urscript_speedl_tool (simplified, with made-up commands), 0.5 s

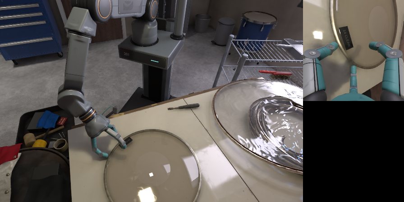R -137 620 367, 54 79 -29, -6 -31 -95, 86, tips 0 -51 147, 45 25 146, -44 26 147. Camera 655, 1 71 71, 100 -1 0

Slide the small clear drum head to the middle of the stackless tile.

speedl(in_tool([0.060, -0.050, -0.146, 0.00, 0.00, 0.00]), a=5)
rq_move(101)
set_thumb([0.000, 0.000, 0.000])
set_index([0.000, 0.000, 0.000])
set_middle([0.000, 0.000, 0.000])
